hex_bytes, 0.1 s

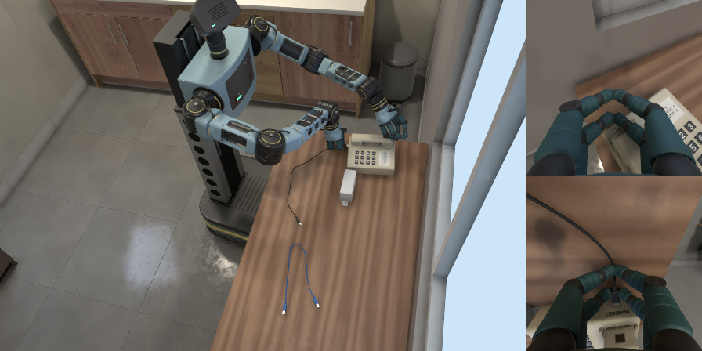R 118 1405 1167, 18 98 5, 21 -9 97, 0, tips 19 -4 129, 19 5 130, -19 12 131, -19 -10 131. L 348 1334 1126, 50 71 -50, -70 -1 -72, 0, tips 19 5 130, 19 -8 131, -19 -7 130, -19 6 129. Base. Camera 1422, -10 80 59, 99 13 0

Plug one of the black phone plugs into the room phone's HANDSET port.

7CA8097FE800800800FFF800800800800800800800800800800800800800800800800800800FFF800800800800800800800800800800800800800800800
